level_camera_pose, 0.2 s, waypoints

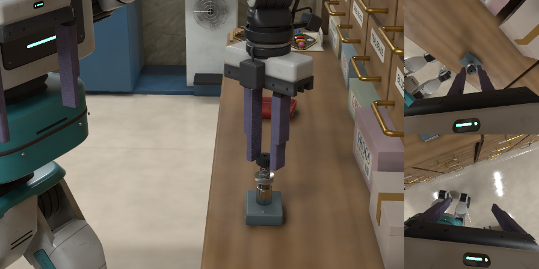R -227 337 847, 0 100 0, -49 0 -87, 128. L 91 440 924, 0 100 0, 71 0 -70, 35. Camera 1400, 0 40 92, 100 1 0
R443584462500600500451500413128 L523610481500600500571500430035

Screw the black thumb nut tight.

L523610481500600500596500471035
